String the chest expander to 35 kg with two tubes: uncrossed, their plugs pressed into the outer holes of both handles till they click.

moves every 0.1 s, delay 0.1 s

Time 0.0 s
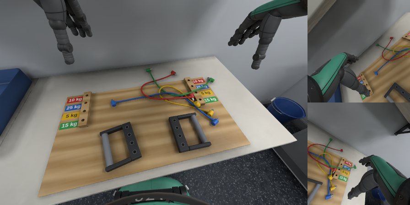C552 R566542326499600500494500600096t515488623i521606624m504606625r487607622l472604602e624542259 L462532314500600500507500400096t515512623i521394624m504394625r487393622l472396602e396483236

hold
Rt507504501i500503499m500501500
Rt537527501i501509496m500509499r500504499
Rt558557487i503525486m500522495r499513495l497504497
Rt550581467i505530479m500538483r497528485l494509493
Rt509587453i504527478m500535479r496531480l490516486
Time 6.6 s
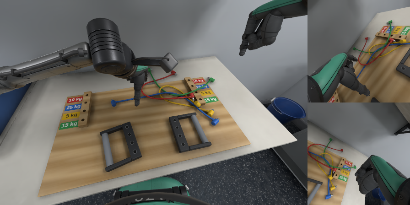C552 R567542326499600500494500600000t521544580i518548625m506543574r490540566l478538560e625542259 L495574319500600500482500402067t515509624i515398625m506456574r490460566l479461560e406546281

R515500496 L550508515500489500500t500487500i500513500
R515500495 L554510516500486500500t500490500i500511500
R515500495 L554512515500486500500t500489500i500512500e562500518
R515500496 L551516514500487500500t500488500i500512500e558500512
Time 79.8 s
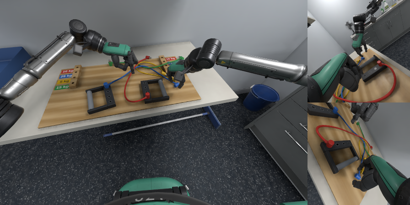C552 R530594351516598514436499577021t515522625i515571625m506543574r490540566l478539560e610541281 L481580353535594493406534492000t521456581i517452624m506456574r490460567l477461560e411556281

R501509507512499485500
R501508507513499485500
R501509506513498486500
R501510505512498488500
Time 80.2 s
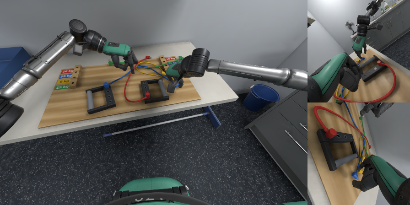C552 R531597354532591527435500576021t515522625i515571625m506543574r490540566l478539560e607543283 L481580353535594493406534492000t521456581i517452624m506456574r490460567l477461560e411556281

R501512504508499492500
R501512503504500495500
R501509503502500497500
R500506501
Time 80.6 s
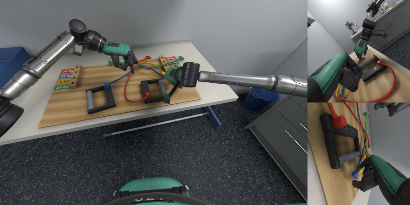C552 R532601357543582538434500575021t515522625i515571625m506543574r490540566l478539560e604545285 L481580353535594493406534492000t521456581i517452624m506456574r490460567l477461560e411556281

R501503501
hold
hold
hold
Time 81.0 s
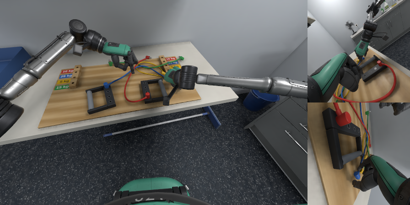C552 R532603357544581539434500575021t515522625i515571625m506543574r490540566l478539560e604546285 L481580353535594493406534492000t521456581i517452624m506456574r490460567l477461560e411556281

hold
R500501501501505500500t500506500i499496500
R500502502501509500500
R500502502500508500500t500506500i500496500
Rt500506500i500495500
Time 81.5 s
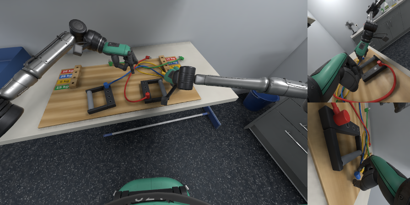C552 R533603357546581537438499579015t515526625i515569625m506543574r490540566l478539560e602547286 L481580353535594493406534492000t521456581i517452624m506456574r490460567l477461560e411556281

Rt500505500i500495500
Rt500505500i500495500
Rt500505500i501494500
Rt500505500i501494500
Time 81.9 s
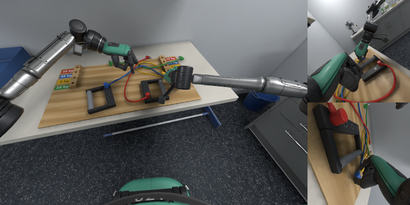C552 R533604358547581535441500581007t515532625i515565626m506543574r490540566l478539560e601547287 L481580353535594493406534492000t521456581i517452624m506456574r490460567l477461560e411556281

Rt500504499i500496499l501500499
Rt501508497i501492497m500500498r500500498l501500498
Rt501512496i502488496m500500497r500500497l501500497
R500498500t501512496m500500497r500500497
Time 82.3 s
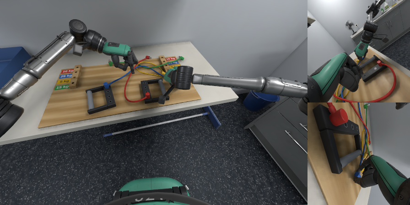C552 R533604358547581535441500580005t515533625i515563626m506543574r490540566l479539559e601547287 L481580353535594493406534492000t521456581i517452624m506456574r490460567l477461560e411556281

R499487500499500501500t501513496i502488496m500500497r500500497l501500497
R498475501497502504500t501512496m500500497r500500497
R497467502493505510500m500500497r500500497l500500498
R495467502488507517500m500500497r500500497l500500498
